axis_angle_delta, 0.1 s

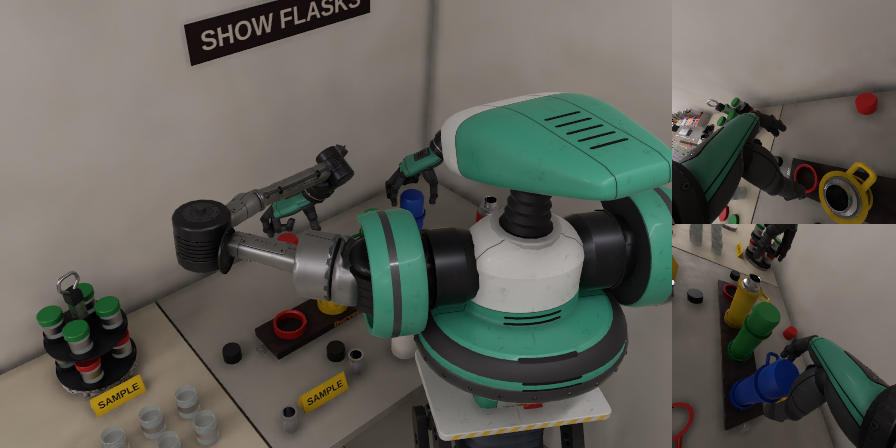R 542 35 218, 1 2 -100, 16 99 2, 77, tips 15 1 124, 24 92 126, 7 94 125, -10 40 61, -22 40 55. L 417 331 249, 0 0 -100, -40 -92 0, 88, tips 15 5 124, 24 -98 126, 6 -98 125, -10 -41 66, -21 -39 60. Base. Camera -723 358 1116, 80 -8 -60, -13 -99 -3

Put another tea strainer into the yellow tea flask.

right position: -0.1 0.0 0.5; gripper: 7.7; thumb: 0.0 0.0 0.0; index: 0.0 0.1 0.0; middle: -0.1 -0.1 0.0; ring: 0.0 0.0 0.2; little: 0.1 0.0 0.4
left position: -0.1 0.0 0.0; rotation: -0.01 0.00 -1.00 0.8; gripper: 7.9; thumb: 0.0 -0.7 0.0; index: 0.0 0.6 0.0; middle: 0.0 0.7 0.0; ring: 0.0 0.0 0.0; little: 0.0 0.0 0.0
base: 0.0 0.0 0.0
